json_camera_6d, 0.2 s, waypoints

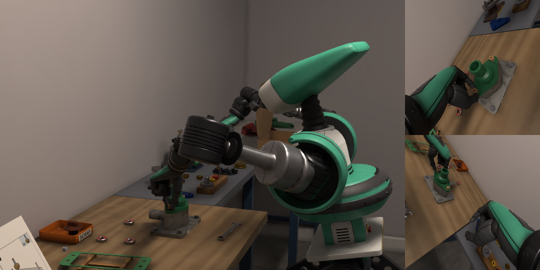R 62 64 1912, -1 99 15, -98 3 -21, 14, tips 15 26 124, 16 67 125, 7 43 74, -10 40 66, -21 39 60. L -95 203 1663, -2 98 17, 61 15 -78, 4, tips 15 -33 123, 16 -62 125, 7 -43 69, -10 -40 61, -21 -39 55. Base. Camera 575, 1 -99 -17
{"right": {"position": [0.062, 0.064, 1.912], "rotation": [0.214, 0.148, -0.966, -0.977, 0.025, -0.213], "gripper": 0.014, "thumb": [0.015, 0.026, 0.124], "index": [0.016, 0.067, 0.125], "middle": [0.007, 0.043, 0.074], "ring": [-0.010, 0.040, 0.066], "little": [-0.021, 0.039, 0.060]}, "left": {"position": [-0.095, 0.203, 1.663], "rotation": [0.791, -0.092, 0.604, 0.611, 0.146, -0.778], "gripper": 0.004, "thumb": [0.015, -0.033, 0.123], "index": [0.016, -0.062, 0.125], "middle": [0.007, -0.043, 0.069], "ring": [-0.010, -0.040, 0.061], "little": [-0.021, -0.039, 0.055]}, "base": [0.000, 0.000, 0.000]}

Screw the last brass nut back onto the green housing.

{"right": {"position": [0.062, 0.064, 1.912], "rotation": [0.214, 0.148, -0.966, -0.977, 0.025, -0.213], "gripper": 0.014, "thumb": [0.014, 0.026, 0.124], "index": [0.015, 0.067, 0.125], "middle": [0.007, 0.043, 0.074], "ring": [-0.010, 0.040, 0.066], "little": [-0.021, 0.040, 0.060]}, "left": {"position": [-0.096, 0.202, 1.664], "rotation": [0.443, -0.145, 0.885, 0.896, 0.089, -0.434], "gripper": 0.006, "thumb": [0.014, -0.030, 0.124], "index": [0.015, -0.064, 0.126], "middle": [0.007, -0.043, 0.075], "ring": [-0.010, -0.040, 0.065], "little": [-0.021, -0.039, 0.059]}, "base": [0.000, 0.000, 0.000]}
